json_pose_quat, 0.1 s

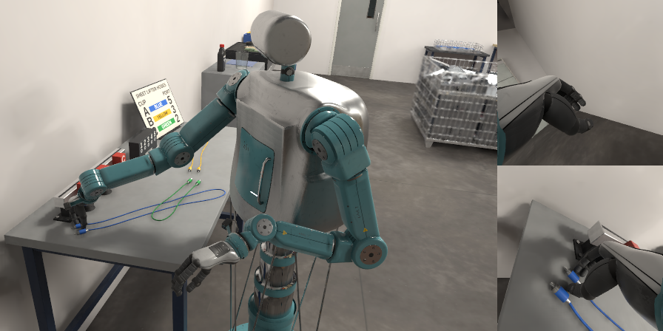R 577 -359 835, 0 0 -100, 30 -95 0, 25, tips 15 26 124, 21 66 125, 4 67 125. L 400 219 974, 57 -4 -82, -78 -34 -53, 30, tips 15 -24 124, 21 -69 126, 4 -69 125. Base. Camera 622 900 1615, -43 -80 -42, -89 45 6
{"right": {"position": [0.577, -0.359, 0.835], "rotation": [0.002, 0.988, 0.151, 0.001], "gripper": 0.025, "thumb": [0.015, 0.026, 0.124], "index": [0.021, 0.066, 0.125], "middle": [0.004, 0.067, 0.125]}, "left": {"position": [0.400, 0.219, 0.974], "rotation": [0.158, -0.779, 0.550, -0.255], "gripper": 0.030, "thumb": [0.015, -0.024, 0.124], "index": [0.021, -0.069, 0.126], "middle": [0.004, -0.069, 0.125]}, "base": [0.000, 0.000, 0.000]}

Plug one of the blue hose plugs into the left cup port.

{"right": {"position": [0.577, -0.359, 0.833], "rotation": [0.002, 0.989, 0.151, 0.002], "thumb": [0.015, 0.027, 0.124], "index": [0.021, 0.067, 0.126]}, "left": {"thumb": [0.015, -0.024, 0.125]}}
